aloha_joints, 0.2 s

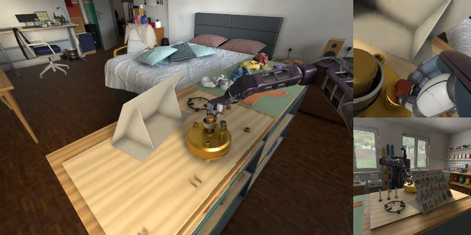R joints 51 98 -61 116 60 -52 69, 419 -438 134, 10 14 -99, 83 -56 1, 2, tips 16 33 102, 19 54 106, 5 41 100, -8 35 47, -19 35 43. Torso joints 683. Base. Camera 418 204 573, 20 -79 -58, -97 -24 -1
[0.892, 1.711, -1.065, 2.020, 1.041, -0.915, 1.211, 0.02, 0.016, 0.033, 0.102, 0.019, 0.054, 0.106, 0.005, 0.041, 0.100, -0.008, 0.035, 0.047, -0.019, 0.035, 0.043, 0.683, 0.000, 0.000, 0.000]

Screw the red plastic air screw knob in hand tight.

[0.894, 1.700, -1.059, 2.017, 1.043, -0.928, 1.214, 0.00, 0.024, 0.057, 0.089, 0.017, 0.036, 0.099, 0.004, 0.040, 0.099, -0.008, 0.035, 0.048, -0.018, 0.035, 0.042, 0.683, 0.000, 0.000, 0.000]
